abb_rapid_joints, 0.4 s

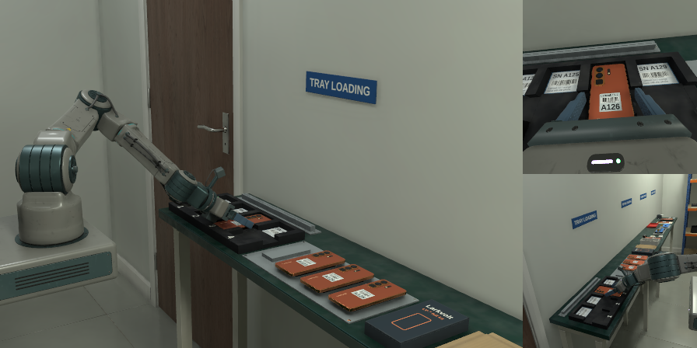R joints -60 75 -61 129 164 54 74, 607 36 30, 82 -3 -57, -4 -100 0, 90. Torso joints 533. Base. Camera -320 -1430 618, 55 80 -25, 83 -56 0
MoveAbsJ [-59.6,75.1,-61.5,129.5,163.7,54.3,73.8], vmax, fine, tool0;
g_MoveTo 90.4;
Set_torso [532.9];
Set_base [0.0,0.0,0.0];

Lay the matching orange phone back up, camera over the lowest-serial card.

MoveAbsJ [-53.4,72.2,-66.1,132.5,156.4,61.4,72.5], vmax, fine, tool0;
Set_base [0.1,0.0,0.0];
